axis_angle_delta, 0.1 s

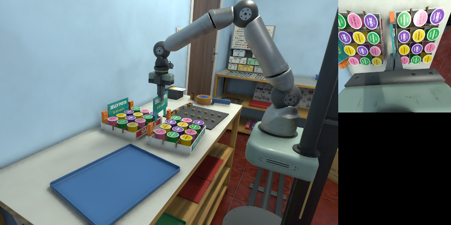R 560 161 955, 0 -1 -100, -100 -10 0, 2. Base. Camera 50 1029 1262, 44 -83 -35, -87 -48 4

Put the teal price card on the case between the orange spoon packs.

position: 0.0 0.0 -1.1; rotation: 0.85 -0.41 -0.33 0.6; gripper: 0.0
base: 0.0 0.0 0.0
